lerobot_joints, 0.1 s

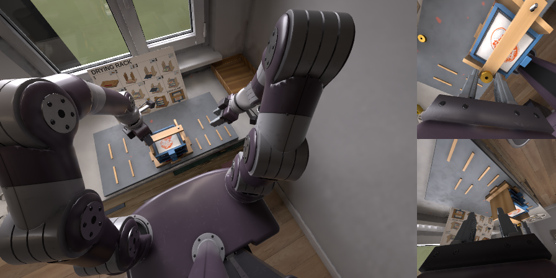R joints 33 -3 27 130 -117 -39 42, 341 -223 226, 37 43 -82, -76 64 0, 48. L joints -20 14 23 106 1 36 130, 392 67 189, 0 -1 -100, -93 -36 0, 36. Torso joints 708. Base. Camera -1 -28 785, 42 -20 -88, -43 -90 0
{"right_j1.pos": 33.3, "right_j2.pos": -2.7, "right_j3.pos": 26.9, "right_j4.pos": 130.4, "right_j5.pos": -117.3, "right_j6.pos": -39.3, "right_j7.pos": 41.9, "right_grip.pos": 51, "left_j1.pos": -19.8, "left_j2.pos": 14.4, "left_j3.pos": 22.7, "left_j4.pos": 106.5, "left_j5.pos": 0.8, "left_j6.pos": 36.1, "left_j7.pos": 130.1, "left_grip.pos": 39, "t1.pos": 708.1, "forward.pos": 0.0, "left.pos": 0.0, "turn_left.pos": 0.0}

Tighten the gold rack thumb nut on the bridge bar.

{"right_j1.pos": 33.3, "right_j2.pos": -2.7, "right_j3.pos": 26.9, "right_j4.pos": 130.4, "right_j5.pos": -117.3, "right_j6.pos": -39.3, "right_j7.pos": 41.9, "right_grip.pos": 51, "left_j1.pos": -19.9, "left_j2.pos": 14.4, "left_j3.pos": 22.7, "left_j4.pos": 106.5, "left_j5.pos": 0.6, "left_j6.pos": 36.1, "left_j7.pos": 141.4, "left_grip.pos": 39, "t1.pos": 708.1, "forward.pos": -0.1, "left.pos": 0.0, "turn_left.pos": 0.0}
